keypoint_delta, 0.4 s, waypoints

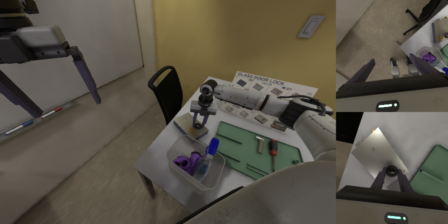R 184 525 446, -1 100 0, 98 1 -19, 42. L -265 190 233, 0 100 0, 92 0 39, 128. Base. Head -23 43. Camera 597, 0 68 73, 100 0 0

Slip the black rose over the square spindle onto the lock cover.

R499503499510501498494500502
